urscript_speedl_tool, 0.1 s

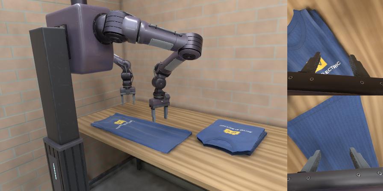R 74 400 1068, 0 100 0, -87 0 -50, 70. L -133 399 1412, 0 100 0, 99 0 15, 70. Base. Camera 522, -1 24 97, 100 5 0

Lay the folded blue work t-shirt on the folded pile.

speedl(in_tool([-0.050, 0.056, 0.000, 0.00, 0.00, -0.61]), a=5) # right
rq_move(85) # right
speedl(in_tool([-0.048, 0.038, 0.001, 0.01, 0.00, 0.26]), a=5) # left
rq_move(86) # left
set_base([0.000, 0.000, 0.00])
